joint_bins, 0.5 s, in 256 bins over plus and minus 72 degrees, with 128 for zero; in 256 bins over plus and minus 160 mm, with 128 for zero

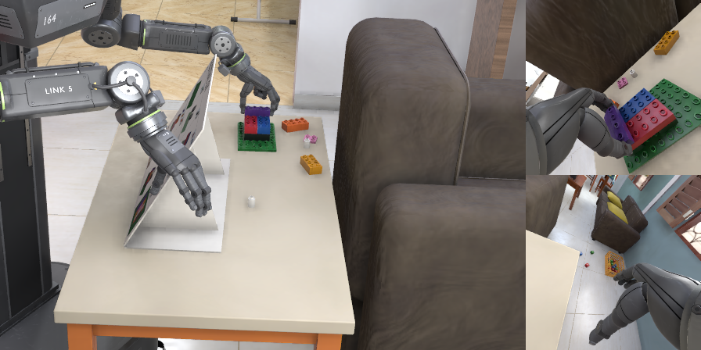R joints 54 58 -68 115 39 -69 59, 519 -229 241, 0 0 -100, 100 0 0, 81, tips 13 -10 103, 18 89 104, 3 90 105, -11 90 102, -24 88 86. L joints -33 20 43 99 40 -48 -8, 246 552 58, 0 1 -100, -87 -50 -1, 58, tips 13 -4 104, 20 -74 105, 5 -74 104, -8 -36 48, -18 -35 43. Torso joints 671. Base. Camera 1198 -1279 923, -40 80 -45, 88 47 5

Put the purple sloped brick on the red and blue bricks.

128 128 128 128 128 128 128 255 128 128 128 128 128 128 128 128 128 128 128 128 128 128 128 128 128 128 127 128 129 127 135 128 128 128 128 128 128 128 128 128 128 128 128 128 128 128 128 128 128 128
